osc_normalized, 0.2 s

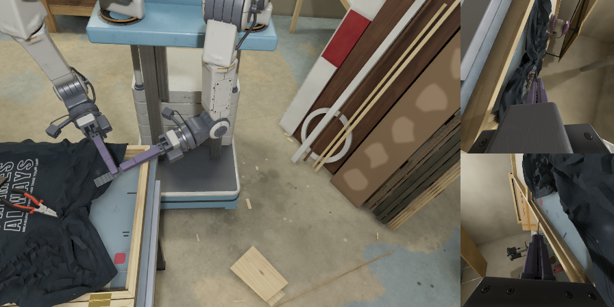R 724 -170 88, 81 48 -34, -40 1 -92, 0. L 717 -142 92, 43 -88 -20, 40 -1 92, 1. Camera 1173 7 702, -63 13 -77, 9 99 10

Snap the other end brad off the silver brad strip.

[0.000, 0.000, 0.000, 0.000, 0.000, 0.000, 1.00, -0.007, 0.012, 0.002, 0.000, 0.000, 0.000, 1.00]
